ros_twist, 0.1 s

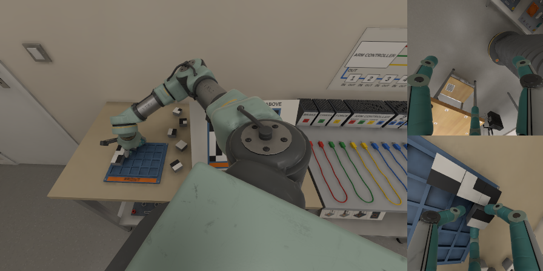R 568 -315 43, 37 -13 -92, 35 -90 27, 42, tips 0 -29 146, 27 13 146, -26 13 146. L 354 384 407, 0 0 -100, 0 -100 0, 142, tips 0 82 147, 71 -41 147, -71 -41 147. Base. Head -62 50. Camera 62 -67 670, 30 -56 -77, -88 -48 0

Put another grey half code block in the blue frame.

right_twist: {linear: {x: 0.000, y: 0.000, z: 0.000}, angular: {x: 0.00, y: 0.00, z: 0.00}}
right_gripper: {position: 0.055}
right_thumb: {thumb_x: 0.000, thumb_y: -0.050, thumb_z: 0.010}
right_index: {index_x: 0.052, index_y: 0.031, index_z: 0.011}
right_middle: {middle_x: -0.040, middle_y: 0.032, middle_z: 0.010}
left_twist: {linear: {x: 0.000, y: 0.000, z: 0.000}, angular: {x: 0.00, y: 0.00, z: 0.00}}
left_gripper: {position: 0.142}
left_thumb: {thumb_x: 0.000, thumb_y: 0.000, thumb_z: 0.000}
left_index: {index_x: 0.000, index_y: 0.000, index_z: 0.000}
left_middle: {middle_x: 0.000, middle_y: 0.000, middle_z: 0.000}
cmd_vel: {linear: {x: 0.000, y: 0.000}, angular: {z: 0.00}}
head: {pan: 0.00, tilt: 0.00}
